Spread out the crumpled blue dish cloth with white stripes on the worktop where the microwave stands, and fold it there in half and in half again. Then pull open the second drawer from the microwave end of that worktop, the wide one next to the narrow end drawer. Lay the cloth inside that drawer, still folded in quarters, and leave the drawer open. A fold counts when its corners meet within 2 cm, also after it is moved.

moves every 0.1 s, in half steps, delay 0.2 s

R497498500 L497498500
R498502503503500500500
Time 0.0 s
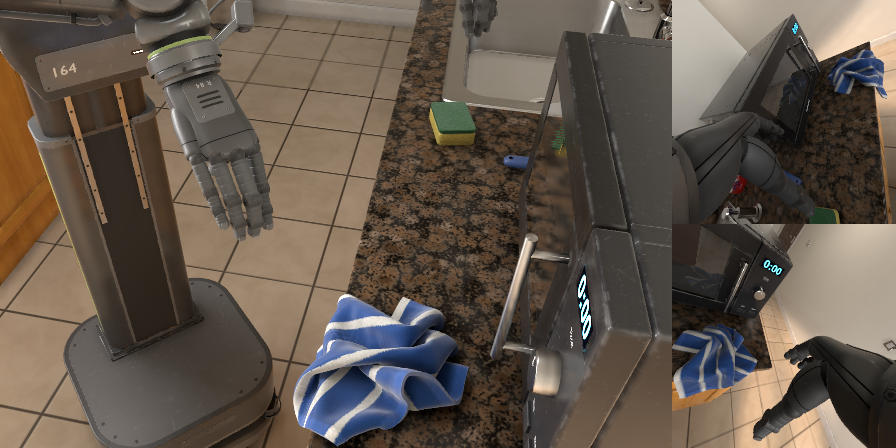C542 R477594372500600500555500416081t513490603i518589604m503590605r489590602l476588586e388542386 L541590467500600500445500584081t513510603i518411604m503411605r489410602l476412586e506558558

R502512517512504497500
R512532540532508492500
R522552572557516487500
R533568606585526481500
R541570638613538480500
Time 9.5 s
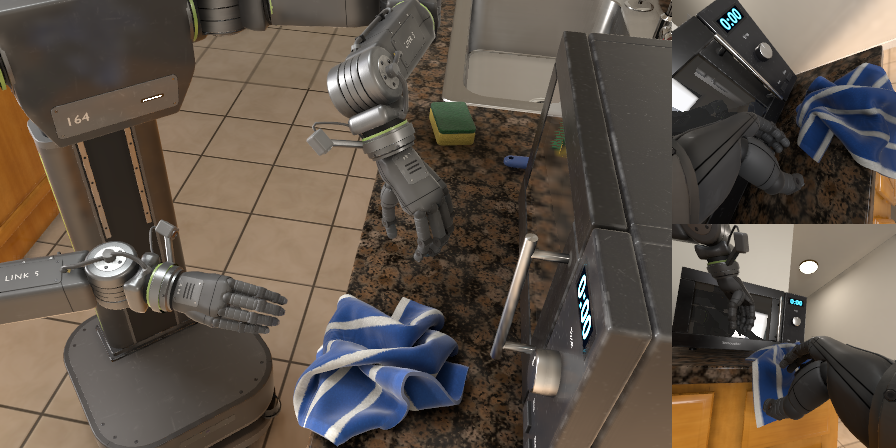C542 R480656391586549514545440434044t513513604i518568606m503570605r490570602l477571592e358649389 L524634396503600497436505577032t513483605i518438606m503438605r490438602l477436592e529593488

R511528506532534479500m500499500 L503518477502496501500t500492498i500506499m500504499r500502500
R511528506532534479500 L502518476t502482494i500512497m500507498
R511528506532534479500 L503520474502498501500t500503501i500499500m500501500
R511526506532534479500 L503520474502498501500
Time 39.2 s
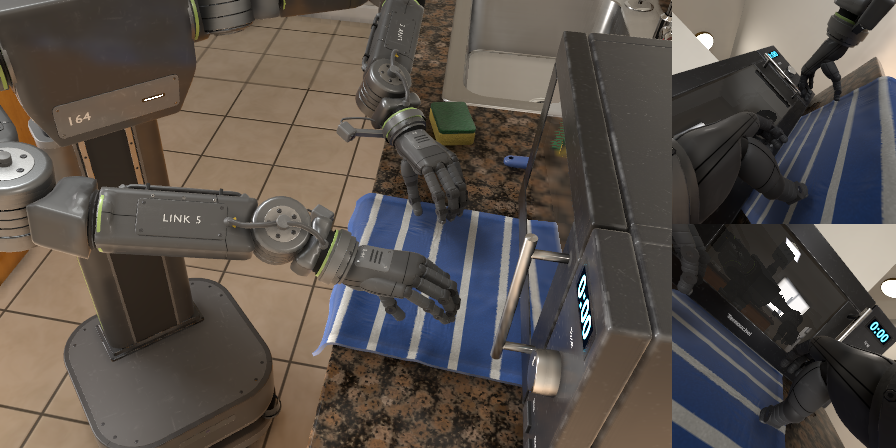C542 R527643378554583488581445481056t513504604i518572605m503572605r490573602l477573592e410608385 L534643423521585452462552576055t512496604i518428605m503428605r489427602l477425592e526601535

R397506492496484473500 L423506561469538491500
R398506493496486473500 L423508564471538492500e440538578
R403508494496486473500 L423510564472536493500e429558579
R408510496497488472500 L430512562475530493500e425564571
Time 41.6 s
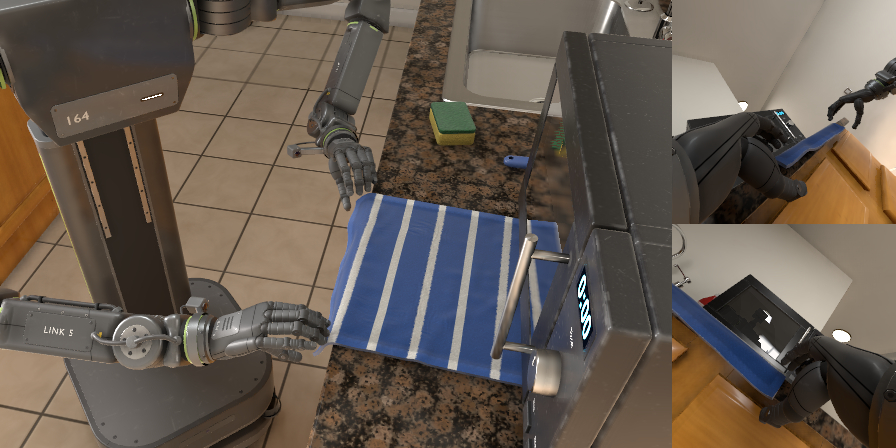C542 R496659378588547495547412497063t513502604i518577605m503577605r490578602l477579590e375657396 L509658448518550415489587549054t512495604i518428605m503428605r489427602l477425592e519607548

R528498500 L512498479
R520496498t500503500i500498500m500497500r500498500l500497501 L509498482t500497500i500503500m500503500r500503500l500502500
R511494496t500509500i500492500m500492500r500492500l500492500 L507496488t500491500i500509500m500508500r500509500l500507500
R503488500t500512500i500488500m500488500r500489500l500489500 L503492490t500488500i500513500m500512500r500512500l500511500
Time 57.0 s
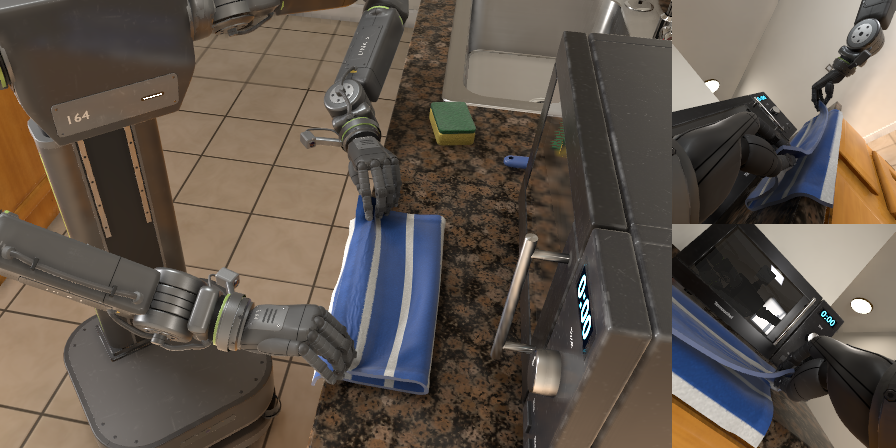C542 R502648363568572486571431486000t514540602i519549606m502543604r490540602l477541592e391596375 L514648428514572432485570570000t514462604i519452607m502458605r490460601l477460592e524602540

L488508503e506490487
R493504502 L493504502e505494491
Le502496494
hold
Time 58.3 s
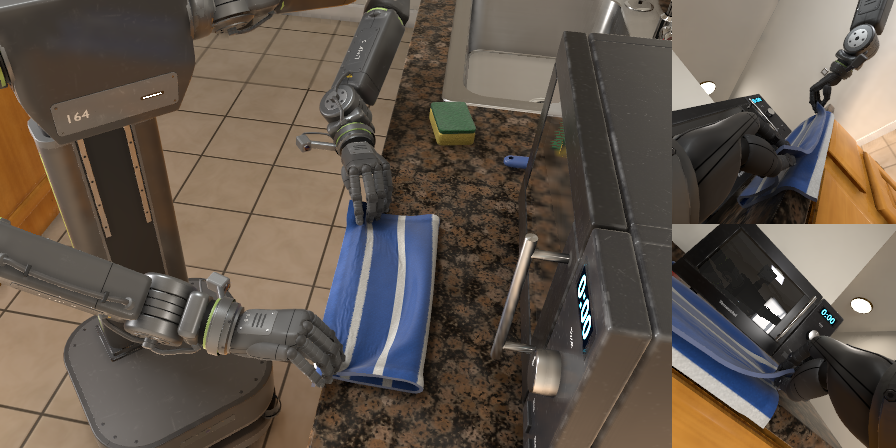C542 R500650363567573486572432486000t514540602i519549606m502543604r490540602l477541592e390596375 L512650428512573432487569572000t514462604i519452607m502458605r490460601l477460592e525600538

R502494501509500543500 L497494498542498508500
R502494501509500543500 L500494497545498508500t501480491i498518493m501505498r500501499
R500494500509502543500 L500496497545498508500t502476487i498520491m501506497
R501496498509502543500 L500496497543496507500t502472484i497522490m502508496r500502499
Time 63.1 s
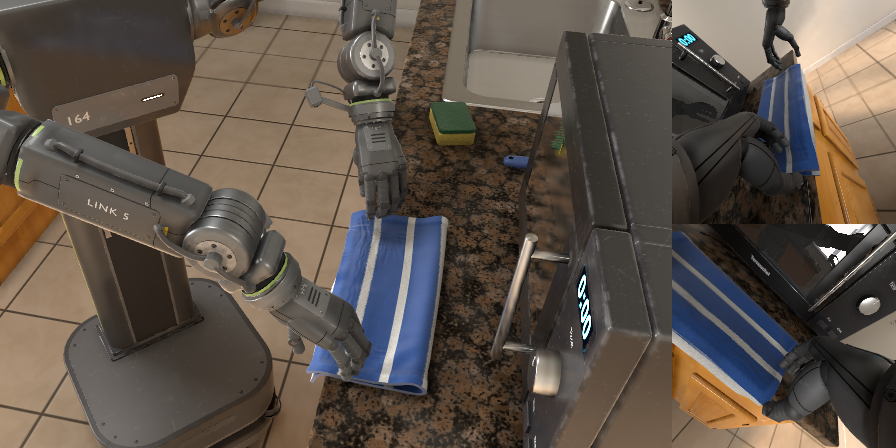C542 R499646365501600499598499480049t513509605i518570606m503571606r490571602l477571592e405580385 L514645431500600499479501598037t513485604i517435605m503435606r489435602l477433592e510547507

R478474541492500468500e468436511 L499448502496508499500e477482525
R474484546497498472500e470448509 L499452502494508498500e496500540
R474490548498496473500e452494480 L497456500494508498500e518522555
R473490553498496470500e421558445 L496454502494508501500e532540569
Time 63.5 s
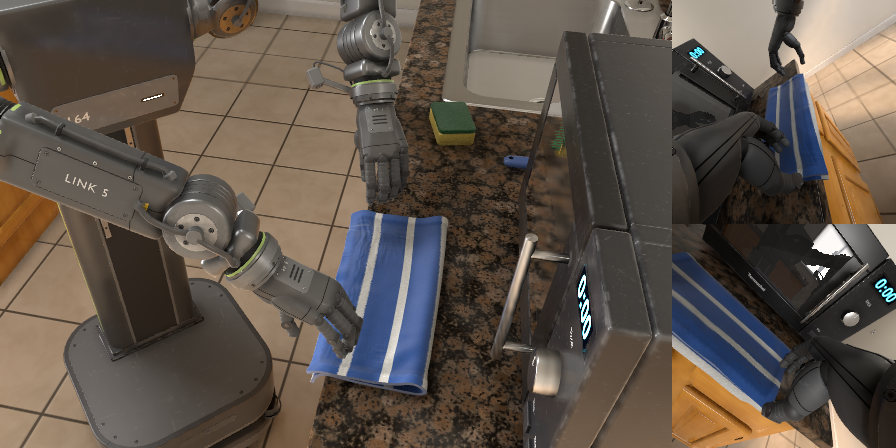C542 R497641369515599495597484480050t513508605i518571606m503571606r490571602l477573592e399572385 L514637431500600497482503598037t513485604i517435605m503435606r489435602l477433592e504542509

R473484553494498462500e405606427 L494450501494510501500e538550574
R477480538493500464500e421598442 L494458501e529544559
Re451564468 Le518528535
R494486508 L498486503498504499500
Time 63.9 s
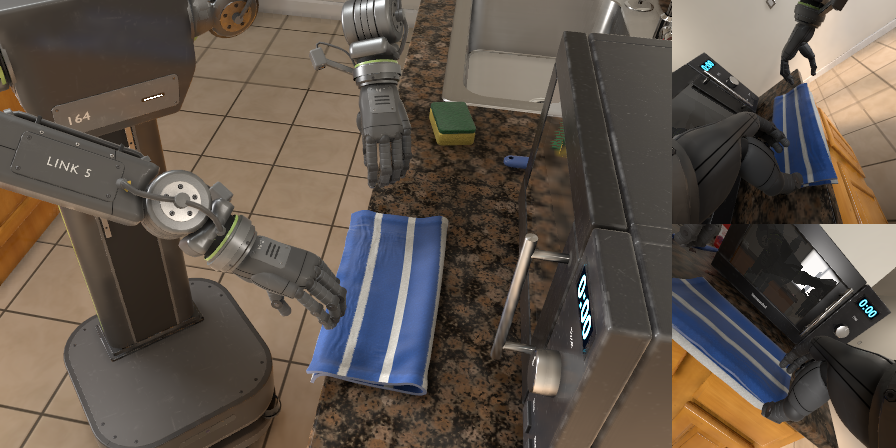C542 R493640377529595494594470482050t513508605i518571606m503571606r490571602l477573592e389576379 L514630431501600494486506599037t513485604i517435605m503435606r489435602l477433592e507547519

R498494503
hold
L497498500500500500500
hold
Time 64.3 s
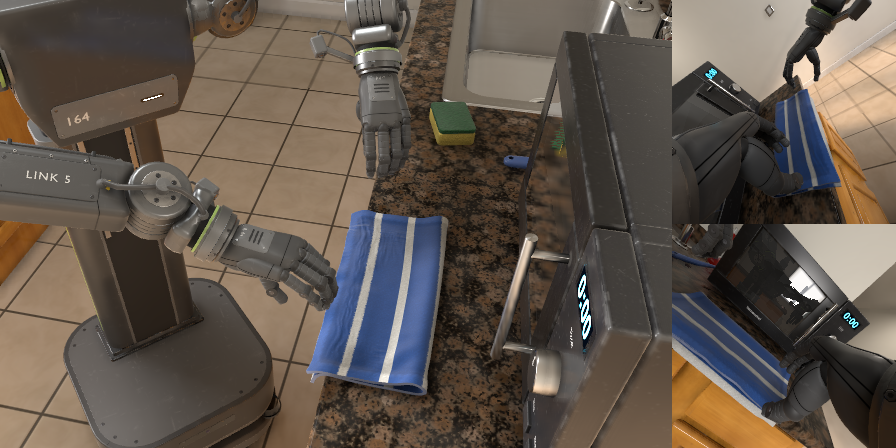C542 R492638379539591491590460482050t513508605i518571606m503571606r490571602l477573592e383584375 L514627431501600493489507599037t513485604i517435605m503435606r489435602l477433592e509550524

L498498503
L507496508498496499500
L520490516496492499500
L534482525494488498500
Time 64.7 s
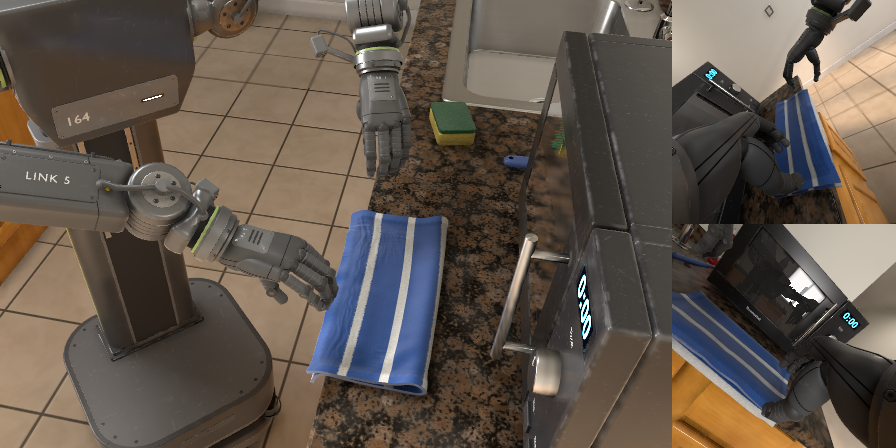C542 R492638379540591492590460482050t513508605i518571606m503571606r490571602l477573592e383584375 L514627431501600493489507599037t513485604i517435605m503435606r489435602l477433592e509550524

L548476536493484499500
L558472546491480498500
L566474555489476501500
L568478562488474503500e496552582
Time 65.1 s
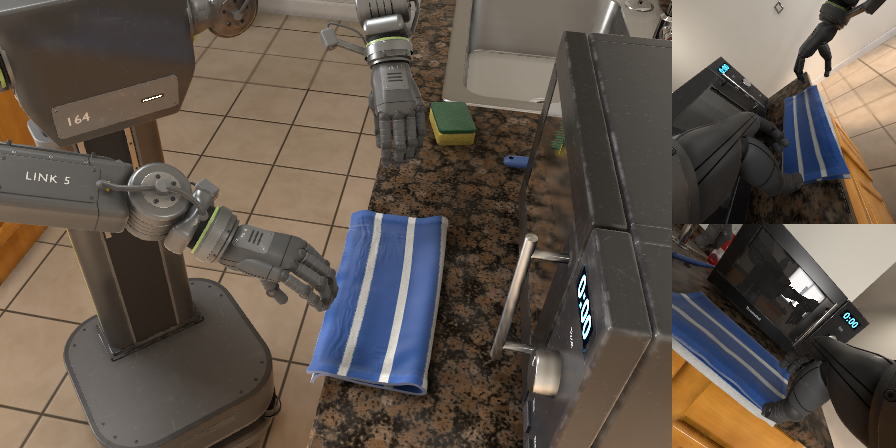C542 R492638379540591492590460482050t513508605i518571606m503571606r490571602l477573592e383584375 L521623436502599489481511598037t513485604i517435605m503435606r489435602l477433592e509553532

L566484565487474507500e501568585
L560494563487476510500e505584583
L547504556486480514500e510598574
L535516543486486517500e515610561
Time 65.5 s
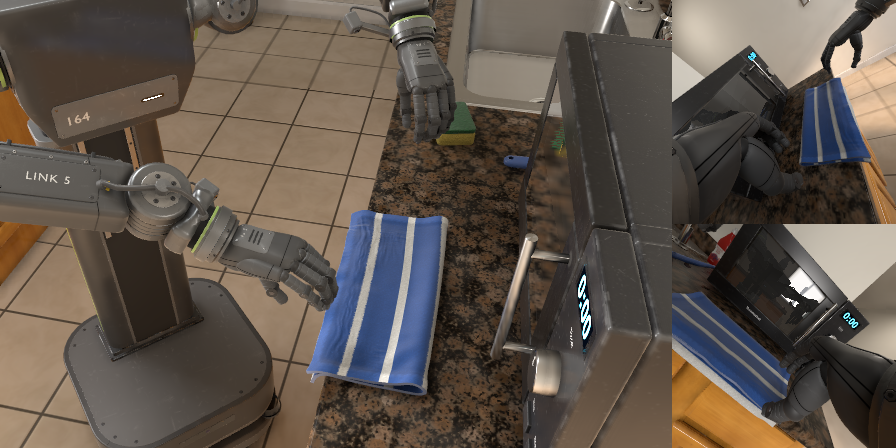C542 R492638379540591492590460482050t513508605i518571606m503571606r490571602l477573592e383584375 L531621444501598483469517594037t513485604i517435605m503435606r489435602l477433592e508559542

L518526525488492518500e522618546
L503532502489500520500e532622521
L487534482491508518500e538620500
L471532459495516516500e546612478
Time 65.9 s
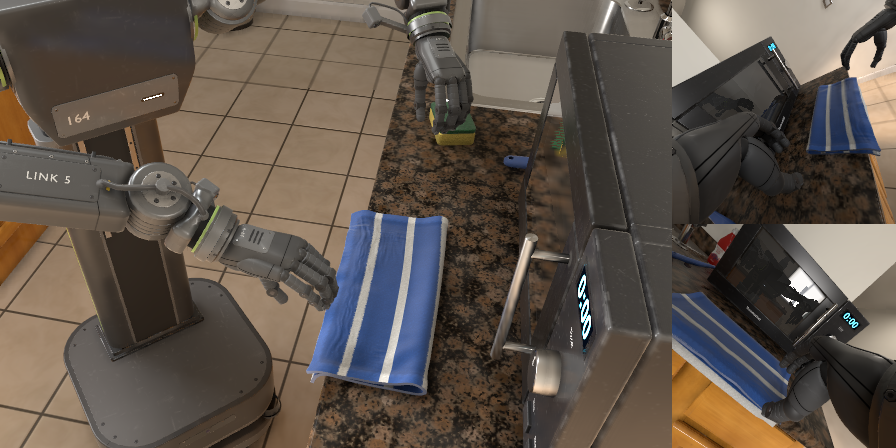C542 R492638379540591492590460482050t513508605i518571606m503571606r490571602l477573592e383584375 L536624451492596474460521589037t513485604i517435605m503435606r489435602l477433592e510580554

L458526443498524512500e552598457
L448520433501530506500e554578438
L443510427504534498500
L441502427508536493500
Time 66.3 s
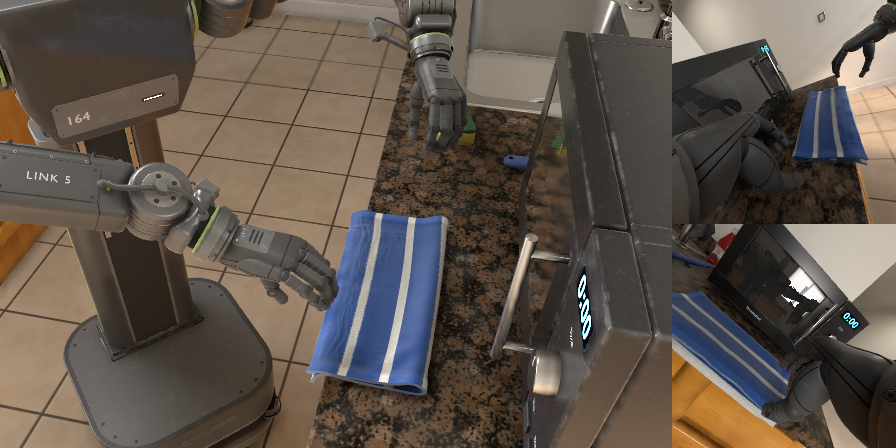C542 R492638379540591492590460482050t513508605i518571606m503571606r490571602l477573592e383584375 L532629443482595473468520593037t513485604i517435605m503435606r489435602l477433592e518596550

Re503500502 L443494431510534488500e545518415
Re504500501 L446488439512532484500e538498418
L453484447513530480500e530478421
L460480458514528476500e525466428
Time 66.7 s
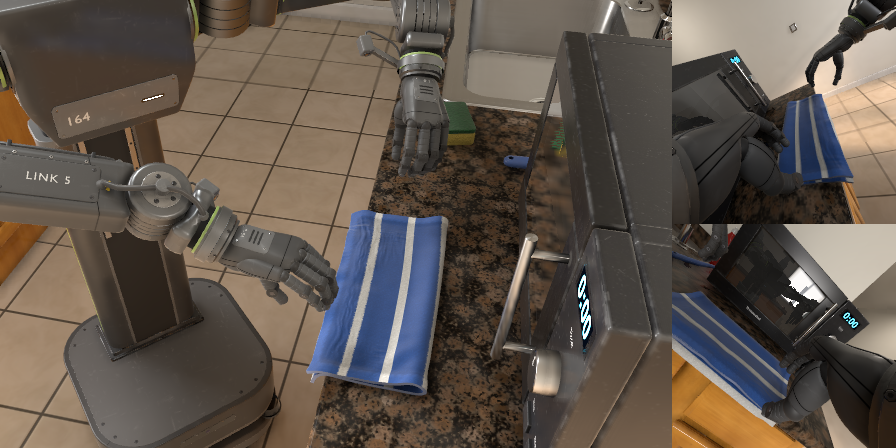C542 R492638379539591491590460482050t513508605i518571606m503571606r490571602l477573592e383584375 L523629433482596481486517598037t513485604i517435605m503435606r489435602l477433592e525601538

L471480466514522476500e519464438
L477480474513518477500e513460449
L484484482511514480500e508466461
L489486488508510483500e505472471
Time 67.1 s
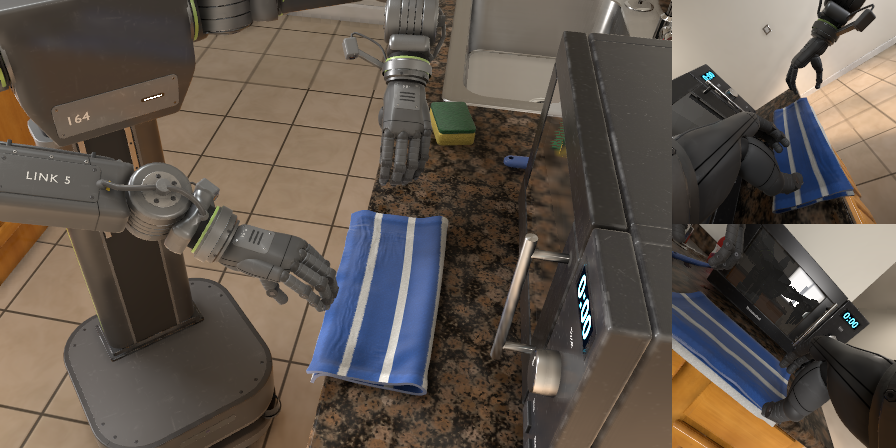C542 R492638379540591492590460482050t513508605i518571606m503571606r490571602l477573592e383584375 L518627427492599490501510600037t513485604i517435605m503435606r489435602l477433592e528596528

L492490494506506487500e503482480
Le501486486
hold
hold
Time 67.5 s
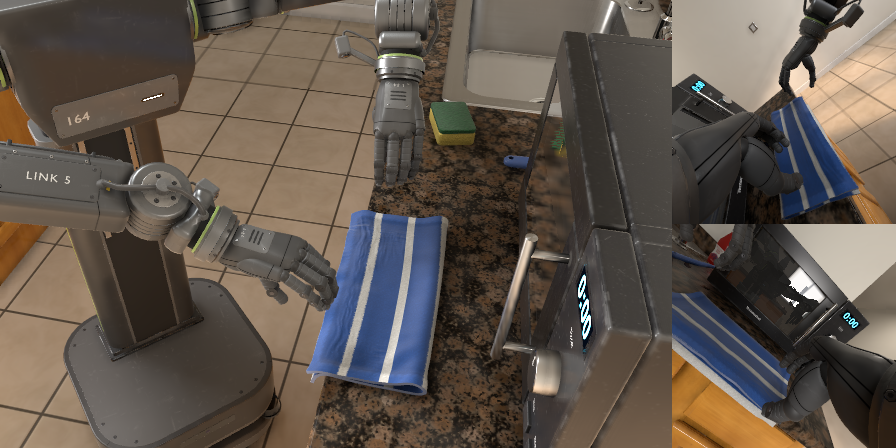C542 R492638379540591492590460482050t513508605i518571606m503571606r490571602l477573592e383584375 L518625425499600494506506600037t513485604i517435605m503435606r489435602l477433592e529592524

hold
hold
R500502528497500490500 L504506498
R502508555497500482500 L514514496502502501500
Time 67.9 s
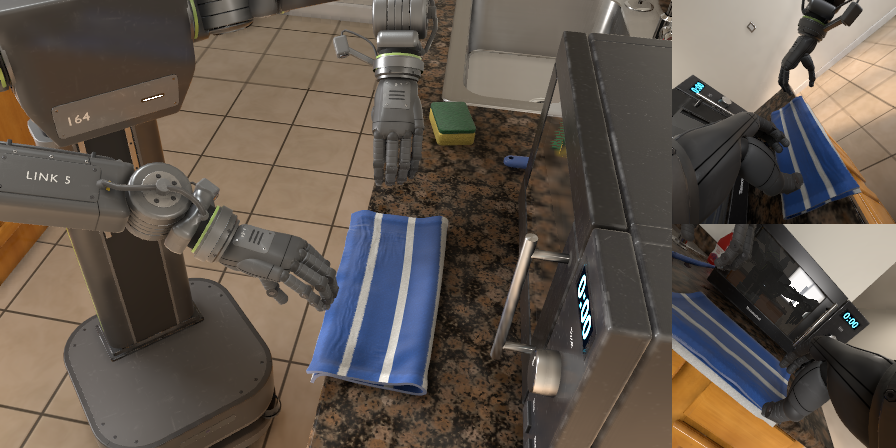C542 R492638379540591492590460482050t513508605i518571606m503571606r490571602l477573592e383584375 L518625425500600495506505600037t513485604i517435605m503435606r489435602l477433592e529592524

R504512578496500473500 L519522495
R505512583495500471500 L523524493503502500500
R507514585495498468500 L523524493
R508514583495498468500 L525524494501502498500
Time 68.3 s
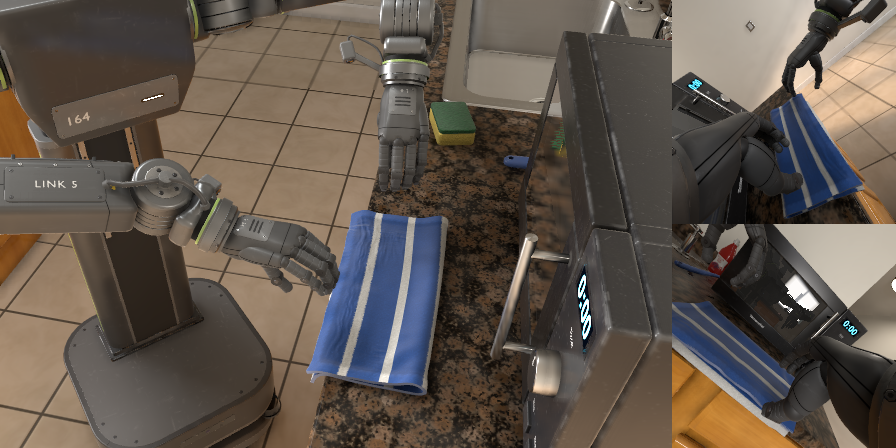C542 R494639389549587490585450483050t513508605i518571606m503571606r490571602l477573592e382596373 L520628424499600496507504600037t513485604i517435605m503435606r489435602l477433592e529592523

R509518582495498471500e515598510 L525526494503502500500
R509520579495498471500e520592516 L525526494
R509522579496498473500 L523526493503502500500
R510524577496498473500 L523524493501502498500
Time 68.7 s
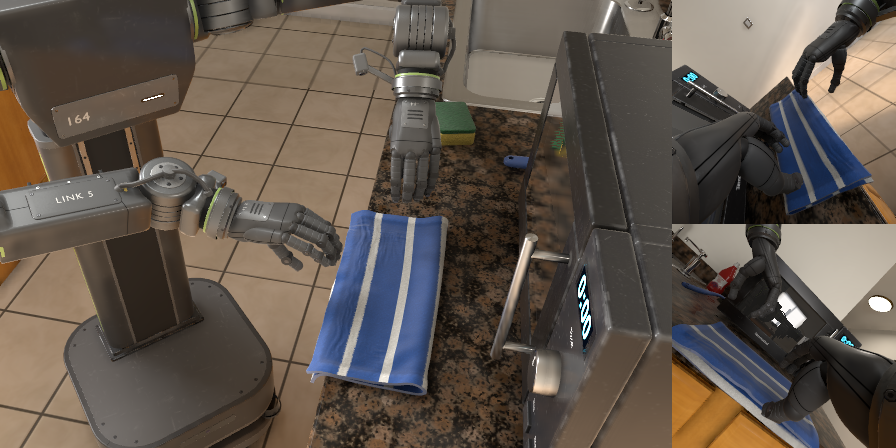C542 R496642401562578488576437486050t513508605i518571606m503571606r490571602l477573592e384612374 L525632423499600497508503600037t513485604i517435605m503435606r489435602l477433592e529593522

R510528574496498473500 L523524493501504498500
R511530573496498473500 L525524494
R511532570497498475500e524584540 L525526494503502500500
R512536568496498476500e525580543 L523524493
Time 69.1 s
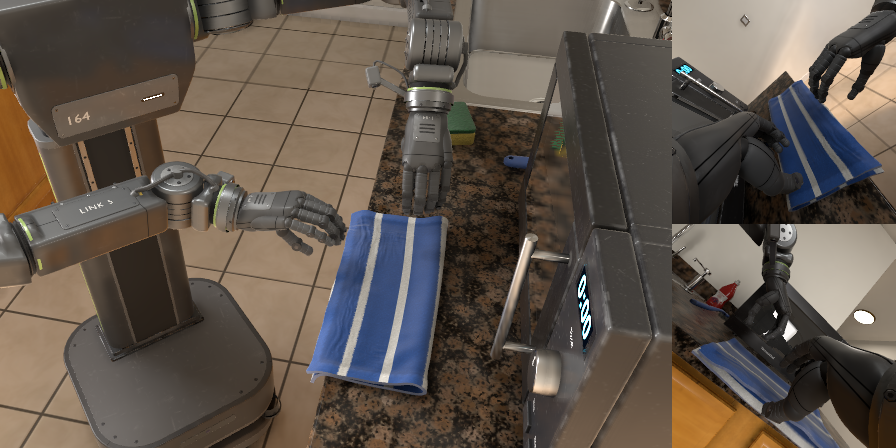C542 R498646413572568487567427488050t513508605i518571606m503571606r490571602l477573592e388626379 L529636422499600498510502599037t513485604i517435605m503435606r489435602l477433592e530594520

R512538566496498476500e525574546 L523526493503502500500
R512542566496500476500 L523524493
R511544563495500478500 L525524494501502498500
R511542560496498479500 L522524495501502498500
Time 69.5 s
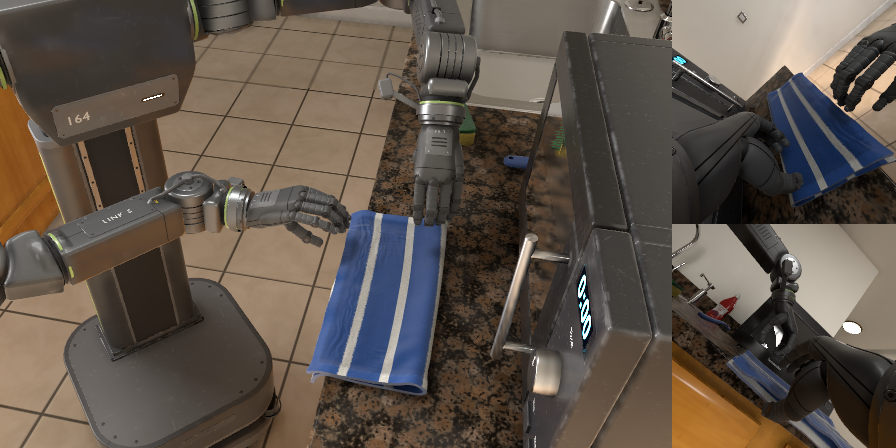C542 R500651423580558486557419490050t513508605i518571606m503571606r490571602l477573592e392638385 L533640421499600499511501599037t513485604i517435605m503435606r489435602l477433592e530595518

R508530545497498485500 L515518497
R503518525
hold
hold
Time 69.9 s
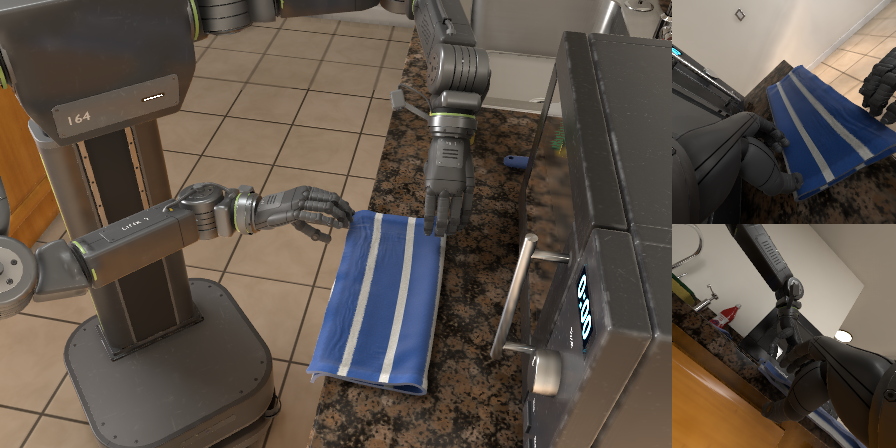C542 R502657430585550485550414492050t513508605i518571606m503571606r490571602l477573592e394646392 L536644420499600500512500599037t513485604i517435605m503435606r489435602l477433592e531596517

hold
hold
R524498496 L497512500
R545498492 L497526500
R554498490 L497536500
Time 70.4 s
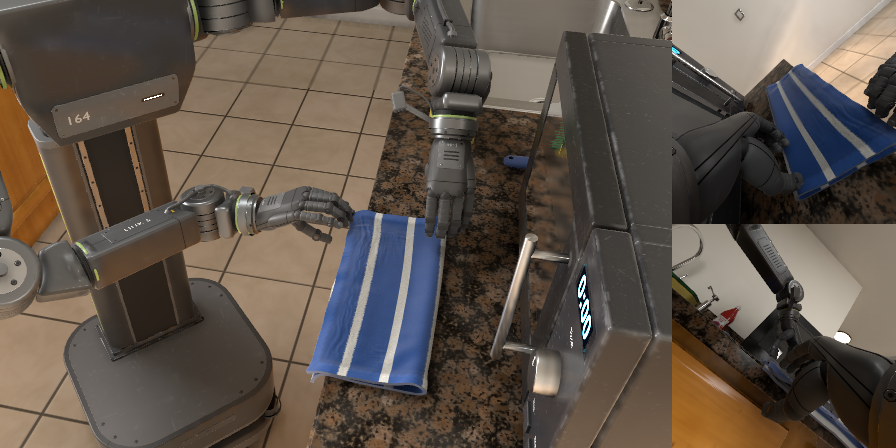C542 R502657431585550485549413492050t513508605i518571606m503571606r490571602l477573592e394647392 L536644420500600500512500599037t513485604i517435605m503435606r489435602l477433592e531596517

R546498491t500503500m500497500r500497500l500496500e535488510 L499538502
R528496494t500508500i500494500m500491500r500491500l500491500 L497532500
Rt500512500i500490500m500488500r500488500l500488500 L497522500t500498501i500503500m500503500r500503500l500503500
R503494500t500511500i500490500m500489500r500489500l500495500 Lt500496501i500505500m500506500r500505500l500505500
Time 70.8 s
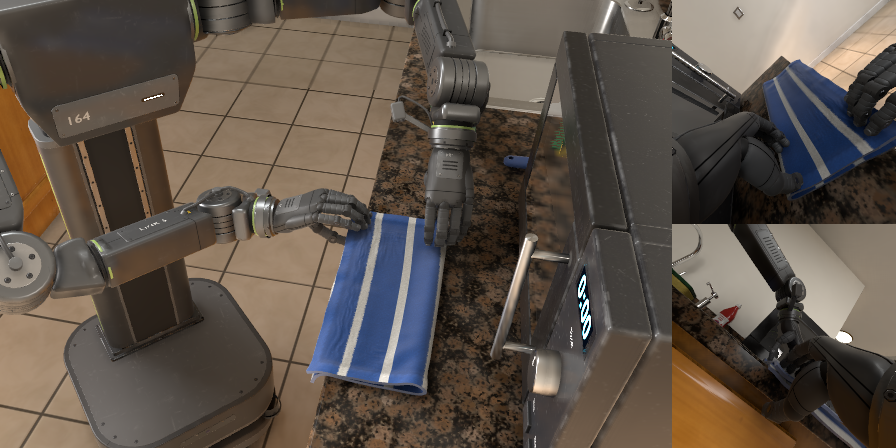C542 R510657429585550485549413492050t513508605i518571606m503571606r490571602l477572592e399646395 L536649420500600500512500599037t513485604i517435605m503435606r489435602l477433592e531597516

R497494500t500504500i500493499m500494499r500495500l500495500 Li500505500r500505500l500505500
R497492500t500503500i500494499m500495499r500497500l500497500 Lt500495500i500505500m500506500r500505500l500505500
R497490500t500503499i500494499r500494500l500493500 L499506502t500497500i500501500m500501500r500505500l500505500
R497488500t501513496i500491498m500495498r500494500l500494500 Lt501482495i500509498m500505498r500506500l500506500
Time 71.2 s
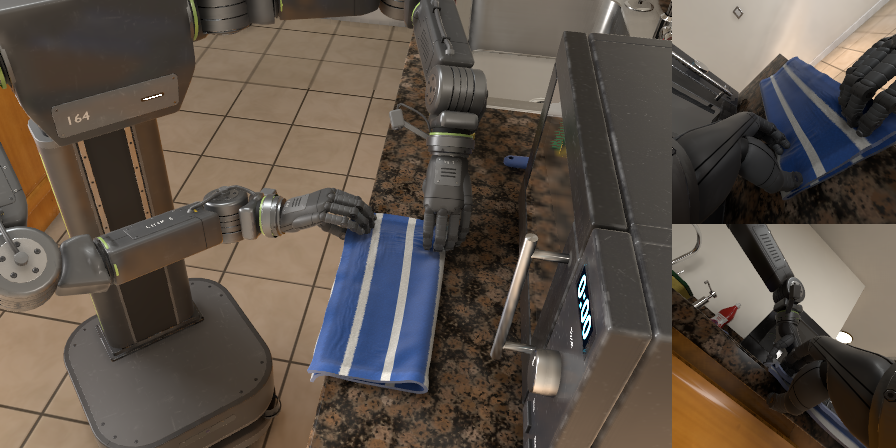C542 R511656429585550485549413492029t513520605i518562606m503560606r490559602l477562592e401645395 L536651420500600500512500599032t512484605i517439605m503439606r489439602l477438592e531598516

R497486500t500502499i500498499m500498499r500498500l500499500 Lt503468488i500517495m500509497r500505500l500505500
Rt501509498i500495499m500497499r500497500l500498500 Lt504467486i500518494m500509497
Rt500508498i500495499m500497499 Lt502483493i500510497r500503500l500503500
Lt501492497i499507498m500503500r500503500l500503500
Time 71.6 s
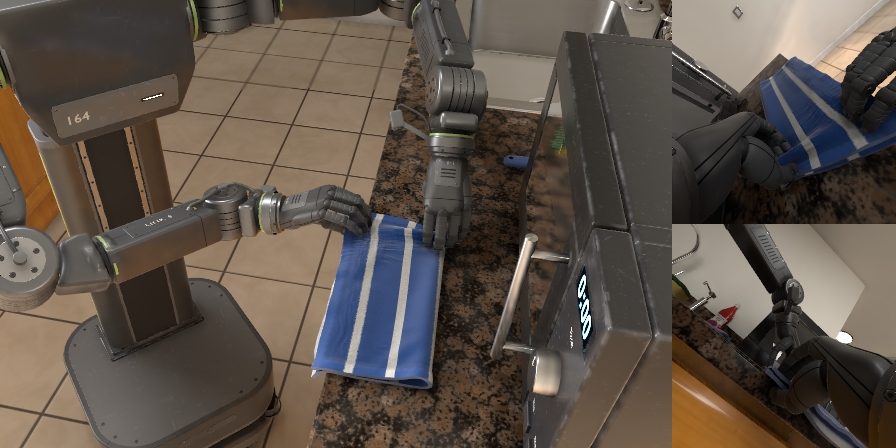C542 R511655429585550485549413492017t513527603i518556604m503556604r489555602l476556592e401644394 L536651420500600500512500599006t514466601i518448604m503447603r489446602l476445592e531598516

Rt501510497i500494498m500496499r500498500l501498500 Lt501490497i499509498m500504500r500503500l500503500
R497498500t502519491i499488496m501493498r500498500 Lt503478488i499516494m500508498r500503500l500503500
Rt504527484i499482493m501490497r500498500l500498500 Lt504472483i499520492m501511497
Rt504526483i499482492m500491497r500497500l500498500 Lt504471482i499521491m501511496r500503500l501502500
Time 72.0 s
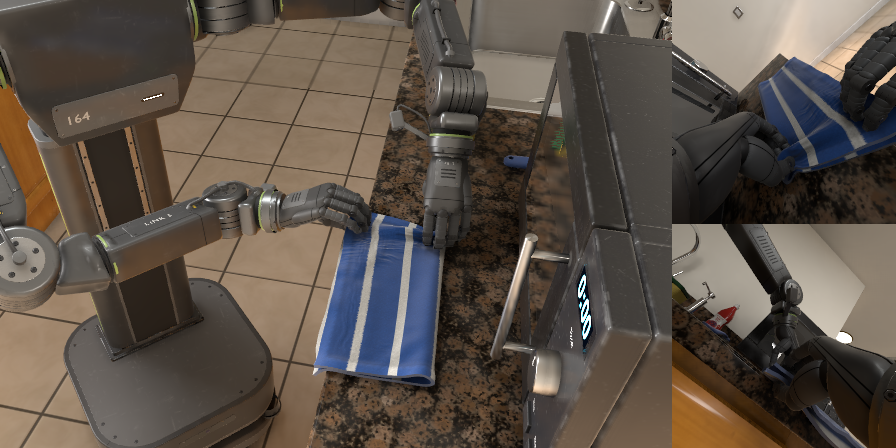C542 R511654429585550485549413492006t514534601i518552604m503553604r489552603l477554592e401644394 L536651420500600499512501599005t514465601i517448604m503447604r489449602l476448592e531598516

Rt504526483i499481492m500490497l500497500 Ll501502500
Rt504526483i499480491m500490496r500497499l500497500 Lt505471481i500522491m500511496r500502500l500503500
Rt505527483m501490496r500497499l500497500 Lt504471480i497522490m500512495r500502500
Rt505527482i500479491m501489496 Lt503470480i497523490r500502500l500502500
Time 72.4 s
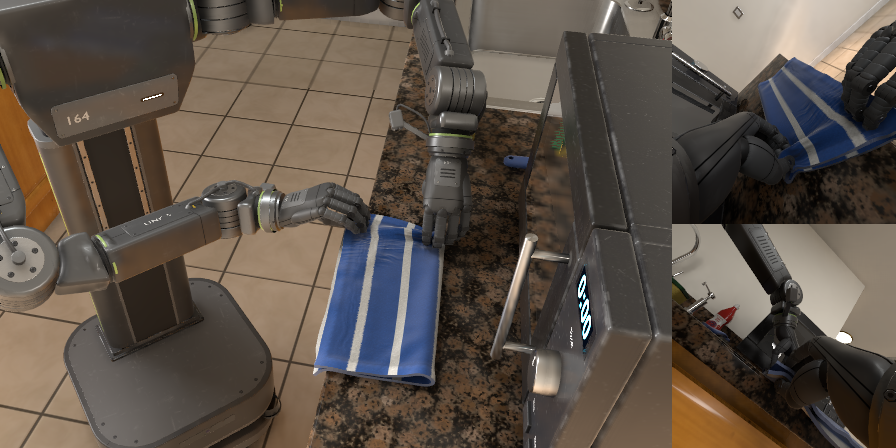C542 R511654429585550485549413492000t513538600i516551604m503551604r489550603l477551592e401644394 L536651420500600499512501599002t515464601i520449605m504449604r489453602l477451592e531598516

Rr500497500l500498500 Lm501512495r500502500
Rt503527482i496478491m500488495 Ll500501500
R499498502r500497500 L499502502t504469479i498524489r500502500l500501500
R498484499506500499500t504528481i497478490l500499500 L498492499500502500500m500512495l500501500
R498468496508500499500t504529481i498477490m501488495r500497499l500498500 L498478499l500501500
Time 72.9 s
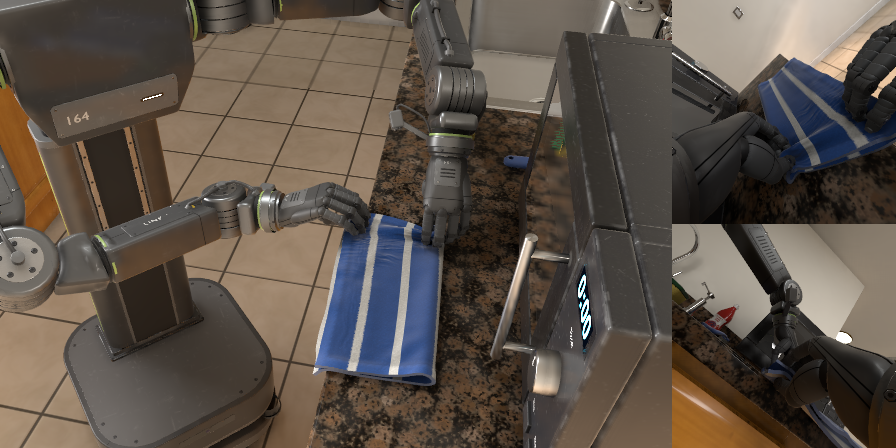C542 R511654429585550485549413492000t514538601i519551605m503550604r489547603l477547592e401644394 L536651420500600499512501599002t515464602i518449605m504451605r489455602l477453592e531598516

R497454490514500498500 L498466496497504500500t504468479m500513495l500501500
R494446488518500497500i499477489m501488495e498482486 L496456492i498525488r500501500l500501500
R493444487522500495500t506530480i500476489r500499500e496482486 L493452489494504501500
R491444483526500493500m501487494r500499500l500499500e493484487 L493448487494504501500t504467478m502512494r500501500l500501500
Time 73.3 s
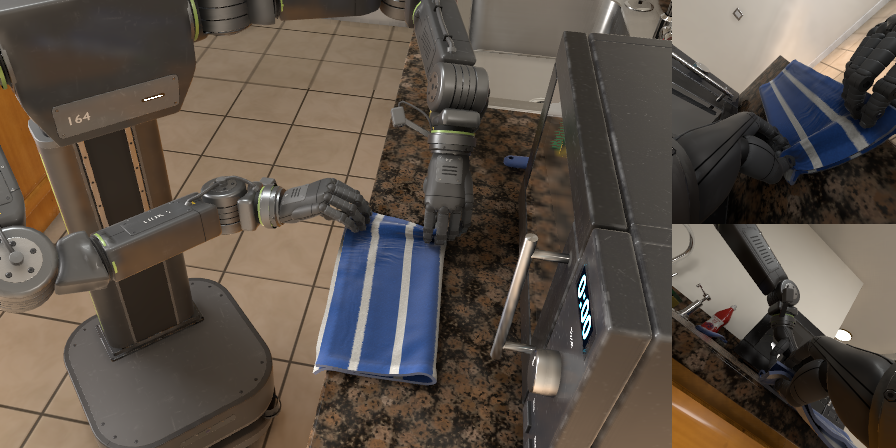C542 R511649428586550488549414488000t513538601i517551605m503549605r489545602l477546592e400642392 L537648420499600499513501599001t514464602i518449606m502452605r489456602l477455592e531597516

R492444475529500492500 L492446481494506501500i498526488m502512494r500501500l500502500
R491446470535500492500t506530479i499475488r500499500 L492446478493506502500t504467478r500501500
R491450467536500490500t506531479m502487494 L491450473492506501500m502513494r500501500
R490456464536500490500 L491454470492506501500t505466477r500502500
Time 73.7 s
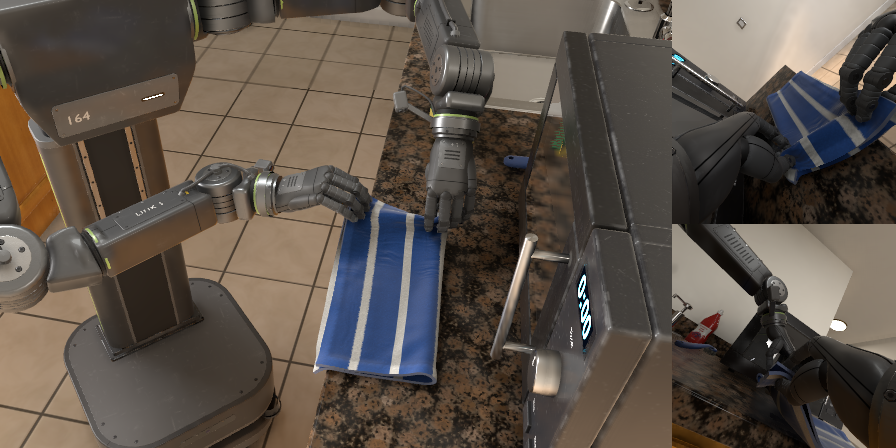C542 R511641425587549495546415476000t513538601i517551606m502549605r489544602l476545592e398640390 L536640417499600496515504599000t514464602i518449606m502452605r489457603l476456592e531595515

R488464460535500492500r500499500 L491462467492506501500i498527487
R488470457533500493500l500499500 L489466466492506501500m502514493l500501500
R487474452533500493500e477498487 L490472461492506501500
R486476448532502492500 L490476458492506501500e500488462
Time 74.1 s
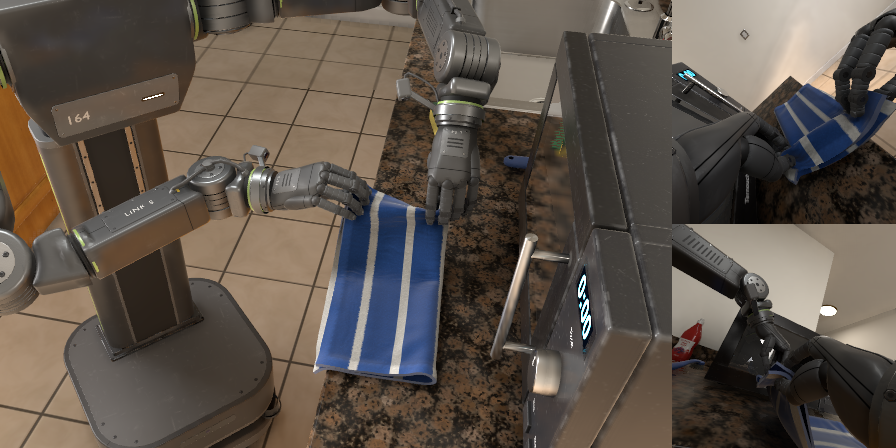C542 R510635421589546503543418461000t513539602i518551606m504549605r489543602l476545592e396640389 L535634413498600492518508598000t515464602i518449606m502452606r489459603l476457592e531594512

R485480445532502492500 L488478454492506501500t504465476
R485482442529502492500 L486482453494506501500
R486486440529500492500 L485486452494506501500
R485492439528500494500 L486490450494506501500i497528486
